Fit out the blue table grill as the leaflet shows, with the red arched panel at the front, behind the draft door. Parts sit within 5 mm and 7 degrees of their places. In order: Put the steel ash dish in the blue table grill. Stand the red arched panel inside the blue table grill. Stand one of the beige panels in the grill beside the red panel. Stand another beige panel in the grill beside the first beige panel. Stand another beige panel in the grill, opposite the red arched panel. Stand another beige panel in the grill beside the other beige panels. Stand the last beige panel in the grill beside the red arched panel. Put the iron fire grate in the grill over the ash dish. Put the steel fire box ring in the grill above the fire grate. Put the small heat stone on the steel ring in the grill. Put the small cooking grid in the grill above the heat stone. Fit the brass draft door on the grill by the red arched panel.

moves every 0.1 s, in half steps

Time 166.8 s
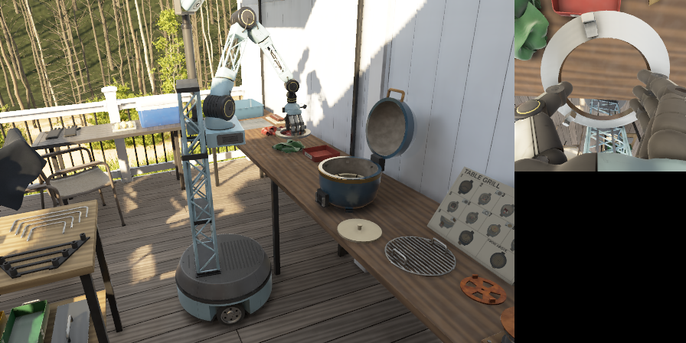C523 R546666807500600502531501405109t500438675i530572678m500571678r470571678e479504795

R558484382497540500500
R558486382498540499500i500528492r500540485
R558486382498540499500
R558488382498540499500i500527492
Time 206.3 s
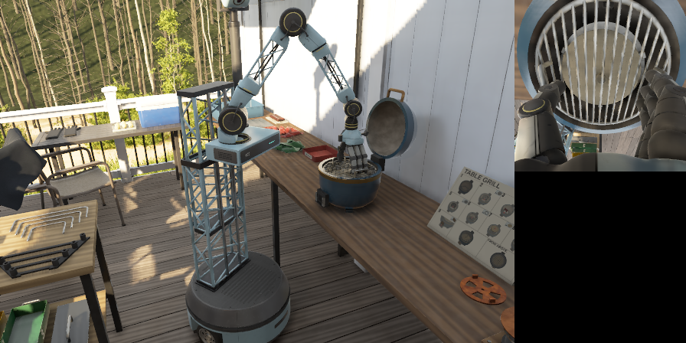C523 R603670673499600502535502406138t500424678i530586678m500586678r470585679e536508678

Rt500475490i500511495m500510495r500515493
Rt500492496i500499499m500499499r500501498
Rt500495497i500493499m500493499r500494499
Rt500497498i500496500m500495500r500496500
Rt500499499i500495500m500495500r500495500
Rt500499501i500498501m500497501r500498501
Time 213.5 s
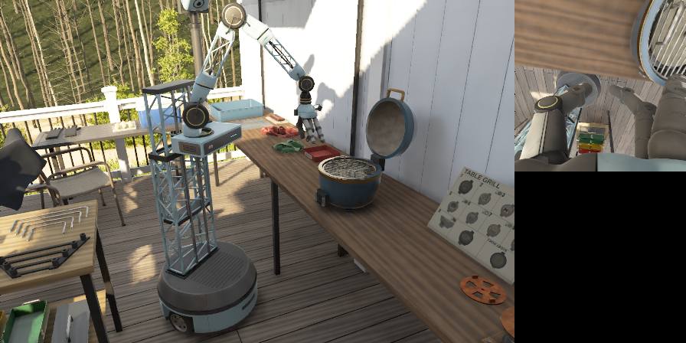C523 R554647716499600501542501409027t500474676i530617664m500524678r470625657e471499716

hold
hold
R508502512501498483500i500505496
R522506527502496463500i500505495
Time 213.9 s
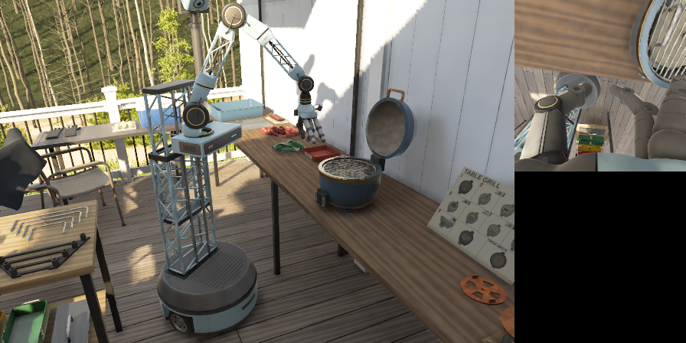C523 R555648716504600502543500410027t500474676i530621661m500525678r470625657e470498716

R533512545502494453500i500504496
R549520557503492451500
R566530565505490453500
R577538574506490454500
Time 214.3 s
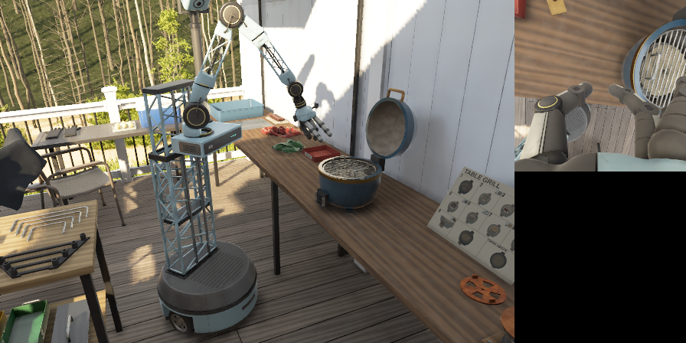C523 R564651726532595504545488412027t500474676i530624657m500525678r470625657e469498719

R583546582506490457500
R586552584506488467500
R587556587506488477500
R584558585504490485500
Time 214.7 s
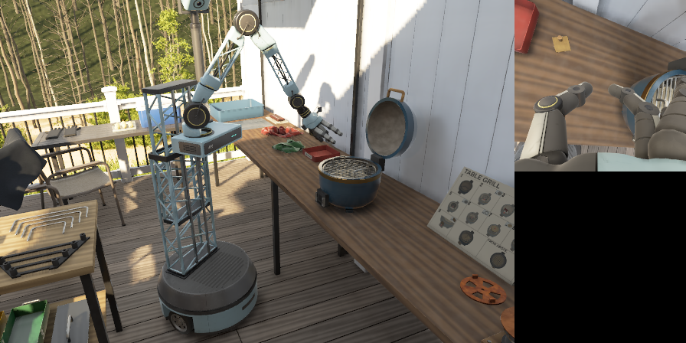C523 R583661742555583510548479415027t500474676i530625657m500525678r470625657e486508723

R579562586502490494500
R577566590499488504500
R574570590497488513500
R567572592495490522500
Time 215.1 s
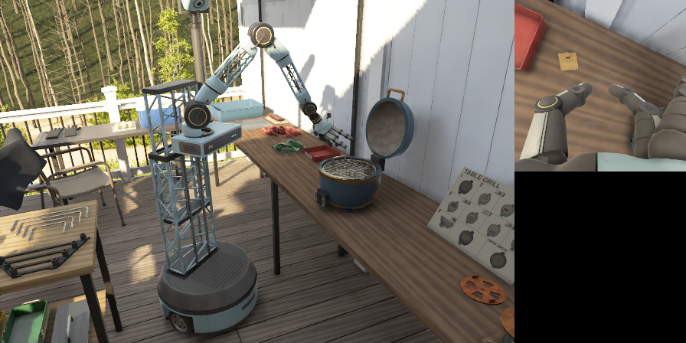C523 R602676763552584515556480419027t500474676i530625657m500525678r470625657e503523734

R559572590492490529500
R546568583489490533500e555592569
R536564577488490534500e552596560
R526560564488490534500e548598551
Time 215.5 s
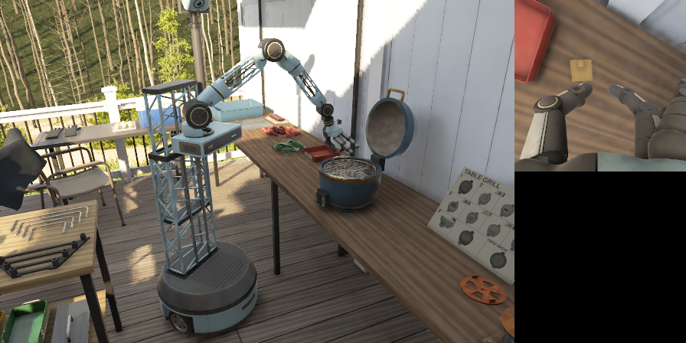C523 R612691781529595512565489425027t500474676i530625657m500525678r470625657e515543748

R518554558488492534500
R513552548488492534500
R507546539489494530500
R503542525491494524500
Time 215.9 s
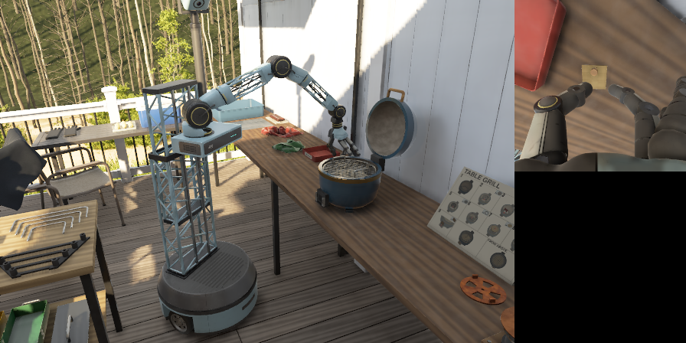C523 R614703792504600505571500430027t500474676i530625657m500525678r470625657e524565757

R500528513496496515500
R499512504498498506500
hold
hold
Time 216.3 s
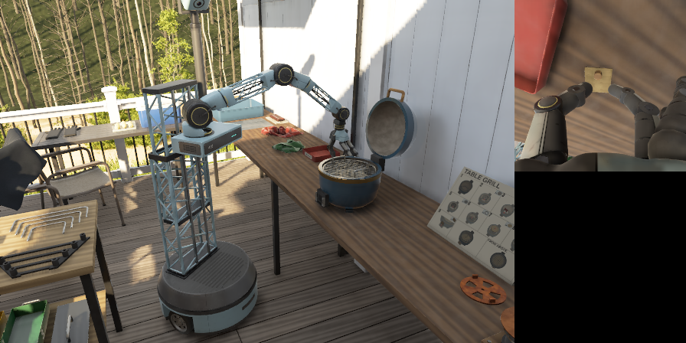C523 R614706794497600502572503431027t500474676i530625657m500525678r470625657e526573759

hold
hold
R500500500
hold
R502500501
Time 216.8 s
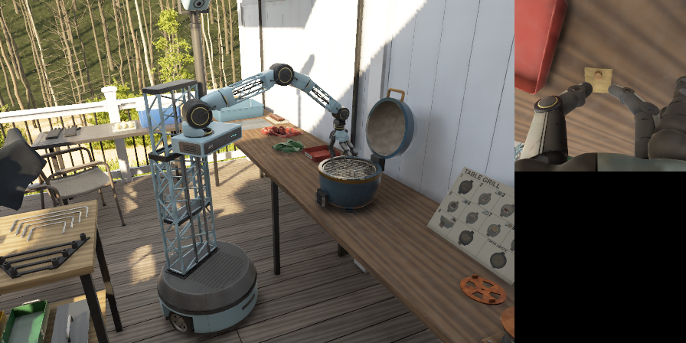C523 R614707794497600502572503431027t500474676i530625657m500525678r470625657e526573759

hold
hold
R498500499
R497504500
R498520506
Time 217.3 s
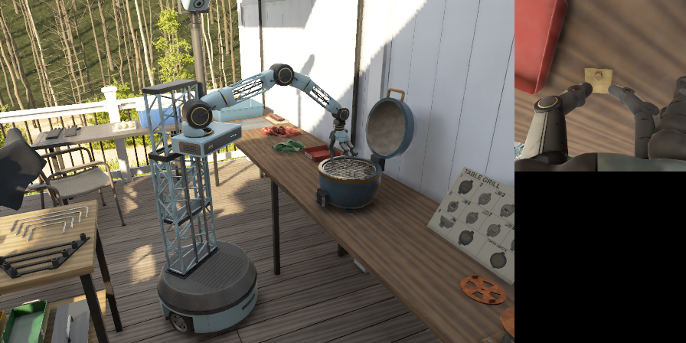C523 R614707795497600502572503431027t500474676i530625657m500525678r470625657e526574759

R498538512t500501500m500499500
R497544510t500501500m500500501
R498536506t500506499i500498502m500492498r500497502
R499528502t500501500i500500501m500499500r500500501
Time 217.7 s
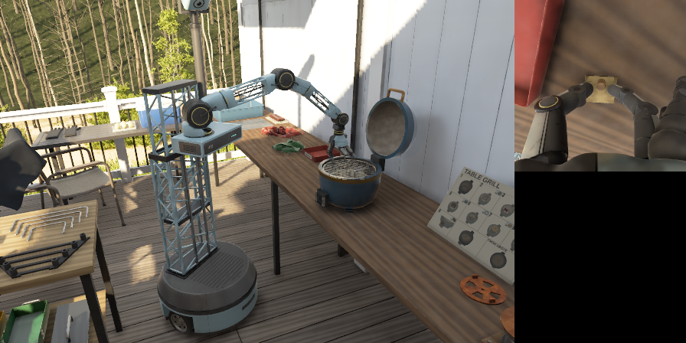C523 R614716796497600502572503431021t500476675i530624657m500521677r470623658e527580761

R500522500t500501500m500498500
R498514499t500507498i500496503m500490497r500498502
Rt500515495i500494505m500479492r500494505
Rt500523490i500493506m500468484r500492506
